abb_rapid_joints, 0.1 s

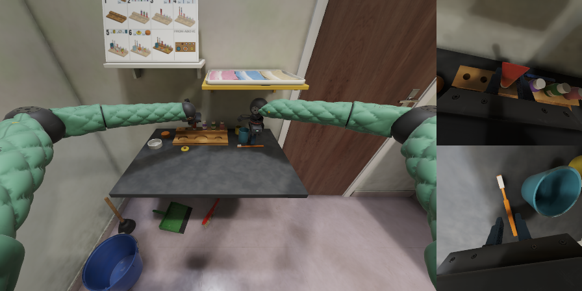R joints 96 41 -101 94 -91 78 -37, 865 -197 51, 10 1 -99, 99 0 10, 26. L joints 95 37 -101 92 45 -57 -108, 1014 156 100, 77 0 -64, -1 -100 0, 31. Torso joints 538. Base. Head 0 34. Camera 153 0 514, 82 0 -58, 0 -100 0
T_ROB_R: MoveAbsJ [96.4,40.9,-101.2,94.3,-90.8,78.4,-36.6], vmax, fine, tool0;
T_ROB_R: g_MoveTo 26.5;
T_ROB_L: MoveAbsJ [94.6,36.7,-101.5,91.6,45.2,-56.8,-107.7], vmax, fine, tool0;
T_ROB_L: g_MoveTo 31.0;
Set_torso [538.4];
Set_base [0.0,0.0,0.0];
Set_head [0.0,34.5];

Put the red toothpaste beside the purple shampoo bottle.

T_ROB_R: MoveAbsJ [96.3,40.9,-101.2,94.3,-90.8,78.4,-36.6], vmax, fine, tool0;
T_ROB_L: MoveAbsJ [93.9,36.6,-101.7,91.4,44.3,-56.4,-107.2], vmax, fine, tool0;
T_ROB_L: g_MoveTo 19.9;
Set_torso [539.6];
